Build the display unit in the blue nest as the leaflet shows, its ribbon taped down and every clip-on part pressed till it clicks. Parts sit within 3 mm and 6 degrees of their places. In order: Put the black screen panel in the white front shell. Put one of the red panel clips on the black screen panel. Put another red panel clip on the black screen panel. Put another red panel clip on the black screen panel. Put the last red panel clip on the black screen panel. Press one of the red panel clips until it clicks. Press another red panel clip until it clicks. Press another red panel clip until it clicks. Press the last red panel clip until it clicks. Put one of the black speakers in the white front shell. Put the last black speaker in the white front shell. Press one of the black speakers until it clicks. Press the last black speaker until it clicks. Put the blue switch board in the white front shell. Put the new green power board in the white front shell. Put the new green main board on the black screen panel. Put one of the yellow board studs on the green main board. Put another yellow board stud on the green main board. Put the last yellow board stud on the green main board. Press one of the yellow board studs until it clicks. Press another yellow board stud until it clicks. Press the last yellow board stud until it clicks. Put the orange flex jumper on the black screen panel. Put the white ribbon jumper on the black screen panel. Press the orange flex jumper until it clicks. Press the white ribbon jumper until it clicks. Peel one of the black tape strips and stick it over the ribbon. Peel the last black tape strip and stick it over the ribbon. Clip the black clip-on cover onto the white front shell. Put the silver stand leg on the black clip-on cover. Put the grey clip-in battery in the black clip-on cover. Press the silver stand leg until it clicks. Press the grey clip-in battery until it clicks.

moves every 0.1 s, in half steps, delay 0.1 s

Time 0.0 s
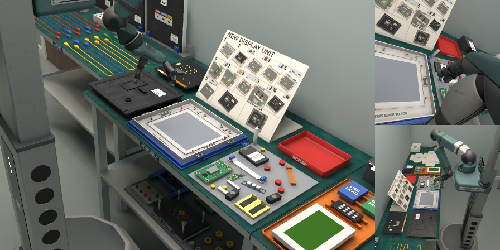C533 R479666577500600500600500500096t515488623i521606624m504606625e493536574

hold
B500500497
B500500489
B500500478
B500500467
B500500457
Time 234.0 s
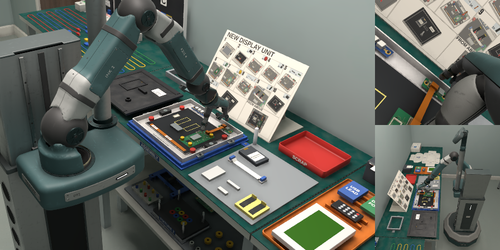C533 R534713589499600505579498561066t515492624i515601625m506544574e471594529

R538494408488498488500i500487500
R546498389487498485500t500511500i500489500
R551500378485498485500t500511500i500489500
R553500375482498486500t500513500i500488500
R555500375481500487500t500511500i500489500
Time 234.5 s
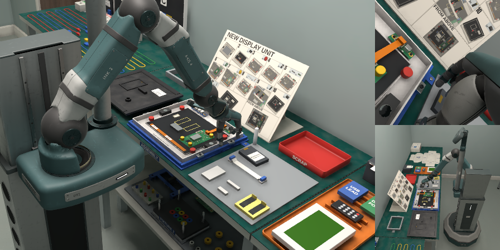C533 R547712560512599492578496563035t515512625i515581626m506544574e474591517

R555500375481500487500t500510500i500489500
R552502377481500489500t500508500i500495500
R549502384481500489500t500502500i500495500
R541500407484500493500t500503500
R531500430489500495500t500503499i500494499m500500499
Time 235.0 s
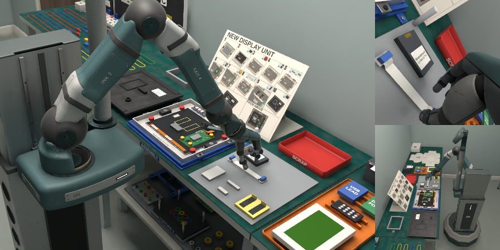C533 R560712530521595476577499564020t515522625i516571626m506544574e478591506

R515500461493500497500t500501500i499499500m501500500
Rt500501500
R502498496m500500501
hold
hold
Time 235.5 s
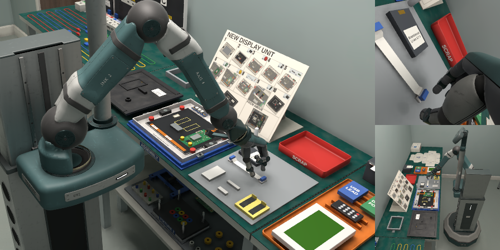C533 R562712525522594473577500564018t515524625i515570626m506544574e479591504

hold
R521518507502502501500
R539536515
R529540513
R509530504
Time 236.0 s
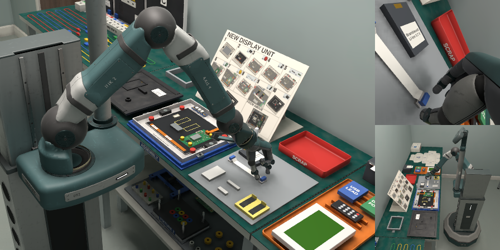C533 R568718527521594474578500563018t515524625i515570626m506544574e485596506

R498516499
hold
hold
hold
Rt500506500i500494500
hold
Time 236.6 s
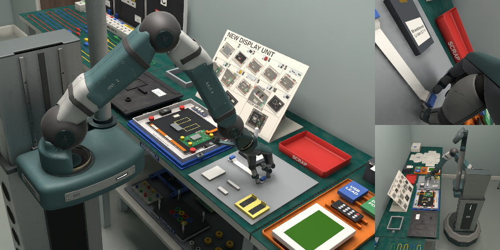C533 R567720527522594474578500563018t515524625i515570626m506544574e487598507

Rt500506500i500493500
Rt500505500i501493500
Rt500505500i501493500
Rt500502499i500497499
Rt501506498i501494498m500500499
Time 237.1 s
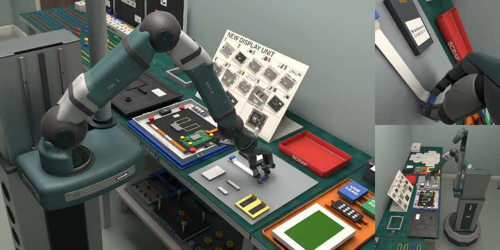C533 R568720527522594474578500563007t515530625i515562627m506544574e486598507

R500500500t501510497i502490496m500500497
R500496500t501511497i502489497
R500482500t501512497m500500497
R501468498i501489497m500500497
R503464493501504503500m500500497
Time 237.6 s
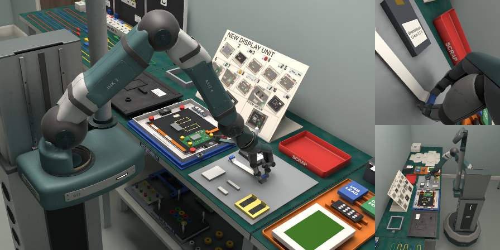C533 R568716527522594474578500563006t515531624i516561626m506544571e484596506

R508468486503508503500t501511497m500500497
R507482488503506503500
R502492495m500500497
hold
hold
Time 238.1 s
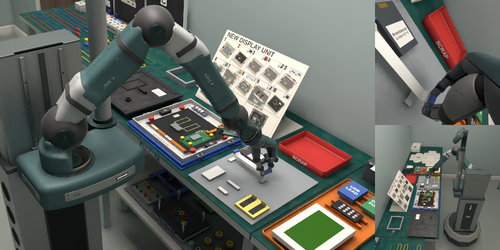C533 R569712525519595474580501560006t515531624i515561626m506544567e482594505

Rm500500497
hold
hold
R501502498m500501498
hold
hold
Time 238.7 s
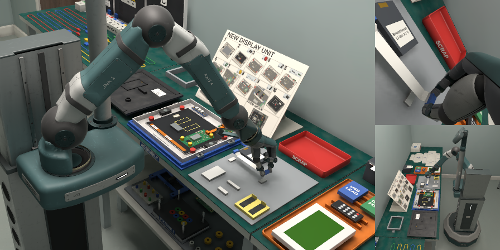C533 R569712525519595474580501560007t515531624i515561626m506545563e483594504

hold
B497500500
B490500500
R497498501 B479500500
B467500500
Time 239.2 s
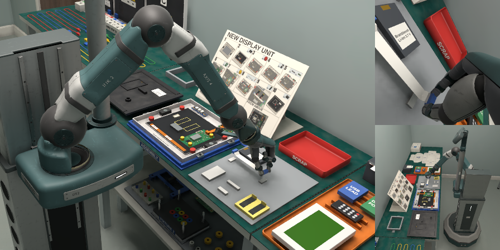C533 R566712528518595474580501560007t515531624i515561626m506545563e480594508

B457500500
B449500500
B443500500
B438500500
B435500500
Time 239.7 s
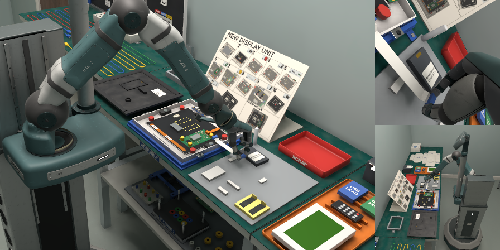C533 R548712550519595474580501560007t515531624i515561626m506545563e462594530

R500500500 B434500500
R500500500500500500500 B436500500
B440500500
B446500500
B453500500
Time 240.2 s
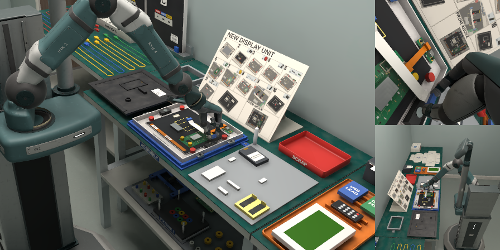C533 R527712577519595474580501560007t515531624i515561626m506545563e441594557

B462500500
B472500500
B483500500
B493500500
hold
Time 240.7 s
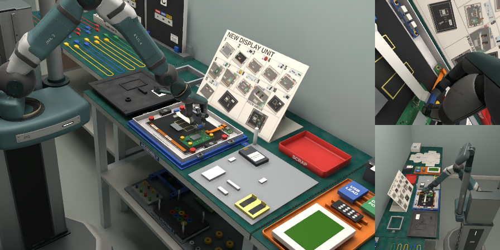C533 R519712588519595474580501560007t515531624i515561626m506545563e433594567

hold
hold
R499502502
R502512505
R504522511501500503500
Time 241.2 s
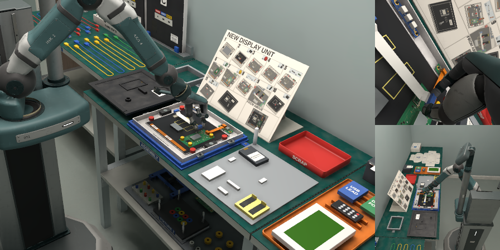C533 R519713588519595474580501560007t515531624i515561626m506545563e433594567

R502526510
R500526504
R500516500
hold
R498506499500500500500
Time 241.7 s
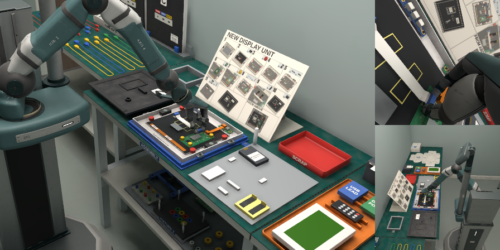C533 R519718589518595475580501560007t515531625i515561626m506545563e436597569

hold
hold
Rt501508498i501492498
R498504499t500503499i500497499
Rt500499500i500501500
R500502500t500497500i500503500
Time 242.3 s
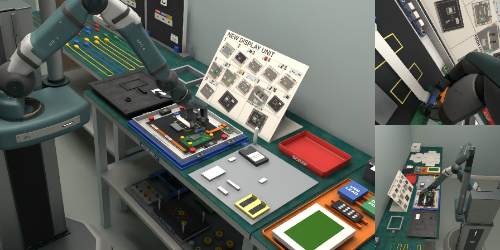C533 R519718589518595475580500560009t515529625i515561626m506545563e436597569

Rt500495500i499505500
R500498500t500484499i500519499m500499505
R498484499t500474499i500534498m500499504
R501470498501502503500t500467499i500540497m500499508
R503472499509516515500t500472498i501527498m500499507
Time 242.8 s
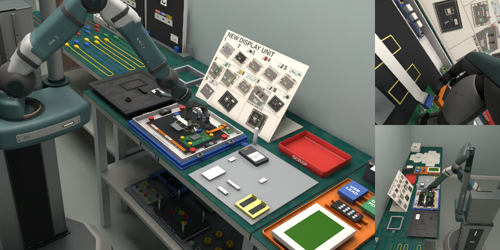C533 R519715589517595475580501559049t515505625i515593625m506544567e434595568

R509482500515530526500m500500506
R512490499518540534500t500493499m500500504
R510490498517544536500
R508488497514542532500
R507494499510536526500
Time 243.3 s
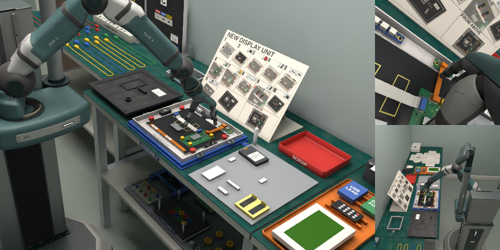C533 R520711589482598490593520529072t515488623i516606623m506543574e437598567

R504506500506522516500
R501518498
R497524497498500504500
R493528495499500508500
R490536493497500512500i499500500
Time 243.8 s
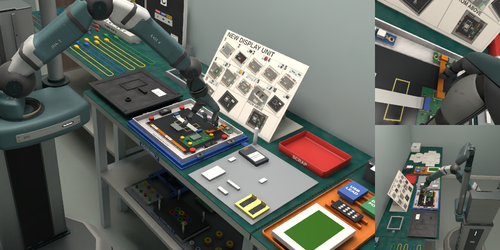C533 R520713589474596494594527521072t515488623i516606623m506543574e440601568

R489544491495500515500
R489546491
R491546490
Ri500497501
Ri500497501
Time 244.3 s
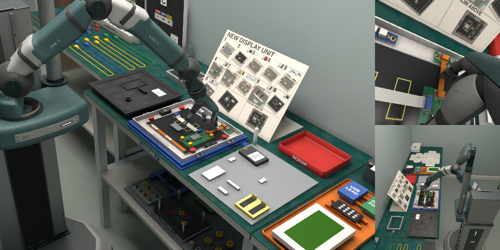C533 R520714589476597495595525521072t515488623i515607623m506543574e440601568

hold
Ri500496501
hold
Ri500495501
Ri500493502
Ri500492503
Ri500490503
Ri500488503
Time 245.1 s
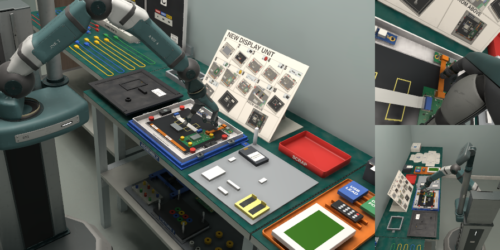C533 R520714589476597495595525521072t515488623i515606623m506543574e440601568

Ri501487503
R490540489i501487503
R494520493496500514500i501486504
R496498498498500505500i500485504
R474484508498496504500
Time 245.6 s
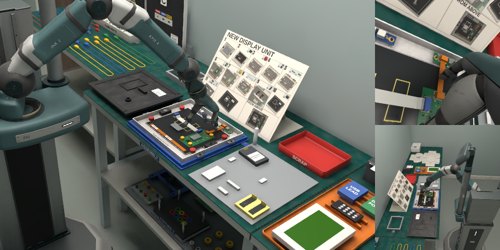C533 R520714590477597495595524521068t515488623i516598626m506543574e439600567

R444476517498494505500i500494501
R424486524498492505500i500510498
R414500528498490504500i500514497
R415506528499488502500i500512497
R428506525499490502500
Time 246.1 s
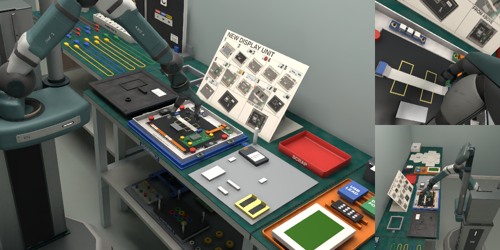C533 R501711596476597492592525529070t515488623i515603625m506543574e428591569

R458514516
R484522506
R496528500498500505500
R495528496496500509500
R490534493497502512500
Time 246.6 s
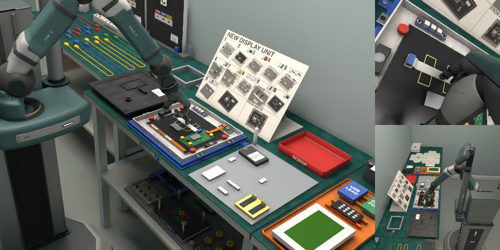C533 R495715597474596491591527531071t515488623i515605624m506543574e428591571

R489544491495502515500
R491544490
R493544490
hold
Ri501498501
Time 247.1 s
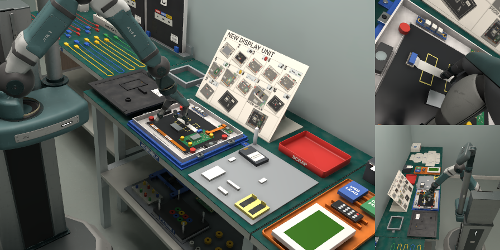C533 R495716597476597492592525531072t515488623i514607623m506543574e429591571

R495538491
R500518496496500514500
R506494501498500505500i502497501
R505480502498498505500i502497501
R502472501
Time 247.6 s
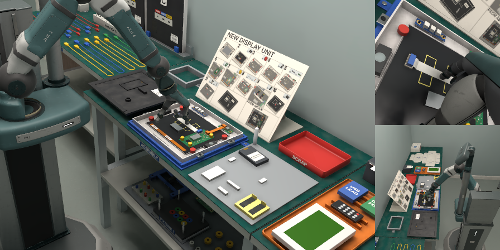C533 R495715598478597493592523531071t515488623i516604624m506543574e427590571

R501480498i499502500
hold
hold
hold
hold
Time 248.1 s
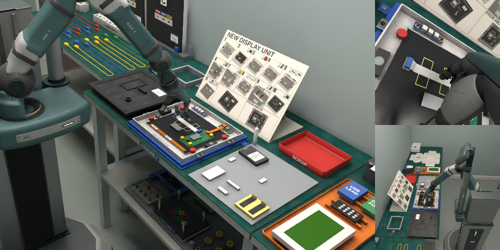C533 R495711598475597491591526531071t515488623i515604624m506543574e426589570

Ri501502499m500500503
Ri503502499m499503519
Ri505502500m498522541
Ri505503499m498547546
Rm499552531
Rm500538511
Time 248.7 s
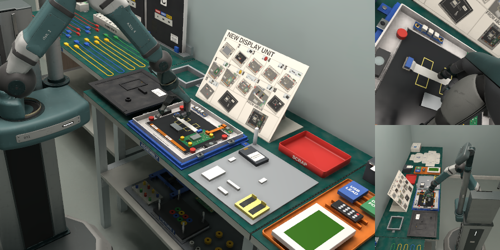C533 R495711598475596491591526531085t515488623i520603625m504573621e426589570

Rm500524501
hold
R497500503501500498500t500504501i500499500m500494500
R473496517502494495500t500511502i500491500
R443492534505488489500t500515501m500489500
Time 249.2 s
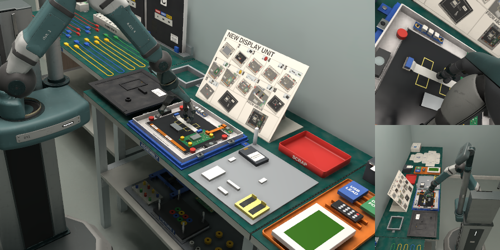C533 R495711598476597492591525532094t515490624i521599626m504600626e424588571

R413492554506480485500t500513501m500489500
R392496566508474482500t500509500i500493499m500488500
R386500570511470481500t500510500i500490500m500488500
R388500571510470482500t500509500i500490500m500488500
R406500559510474487500t500509500i500489500m500488500
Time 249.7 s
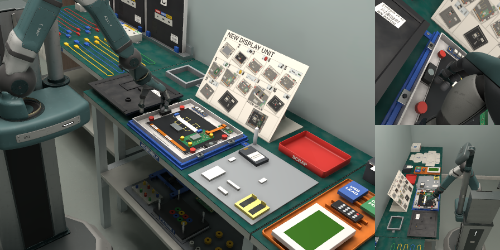C533 R470710614494600495585508553060t515508625i521585626m504582626e409581574

R430502546508480491500t500508500i500489500m500487500
R459502528t500509500i500488500m500489500
R484500512503496499500t500510500i500488500m500494500
Rt500511499i500493499m500496499
Rt500502499
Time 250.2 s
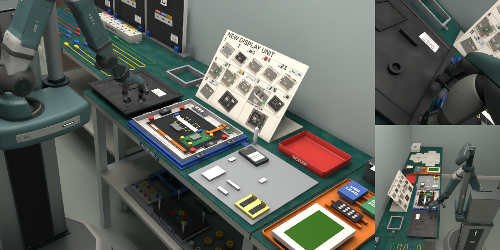C533 R458710622501600499578499563030t515522625i521568626m504566626e405580576

Rt500505499i500495499m500497499
Rt500500499i501500500m499500500
Rt500505499i500498500m500499500
R501500503t501508498i500497499m500498499
Rt501509498i500495498
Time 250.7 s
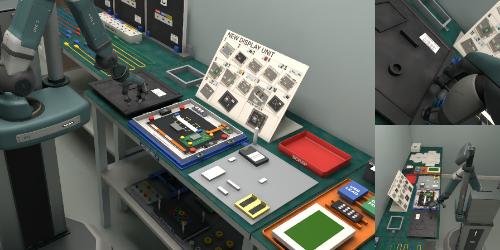C533 R458710622501600500578500563022t515528623i521564625m504564625e405580576

R500500500t500500501i500501500m500501500
Ri500502501m500501501
Ri500504502m500502501
Rt500501500i500500501m500500501 B501500500
Rt500499500i500501500m500501500 B506500500
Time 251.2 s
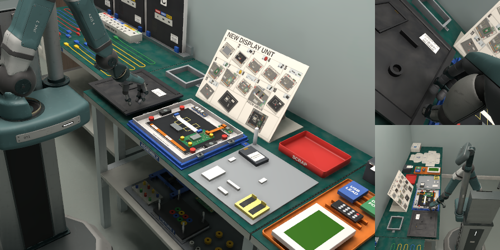C533 R458710622501600500578500563020t515530624i521564625m504564625e405580576

B513500500
Ri500501500 B520500499
B527500499
B534500499
B540500499
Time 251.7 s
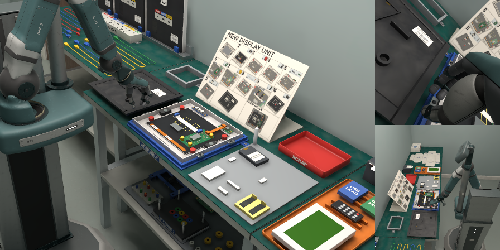C533 R464710614501600499578500563021t515529624i521565625m504565625e413580566

B546500499
B551500499
B556500499
B560500499
B563500499
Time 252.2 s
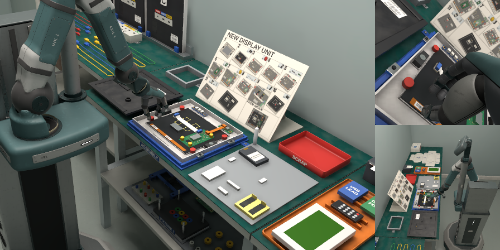C533 R482710592501600500578500563021t515529624i521565625m504565625e431580543

B566500499
B569500499
B571500498
B572500498
B572500498
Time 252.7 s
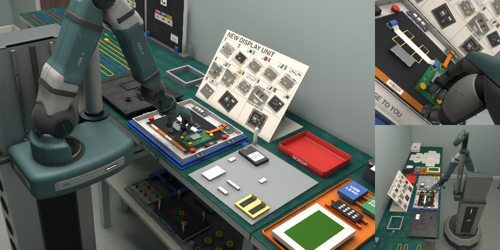C533 R505710562501600500578500562021t515529624i521565625m504565625e454580513

B571500499
B569500499
B567500499
B565500498
B562500498
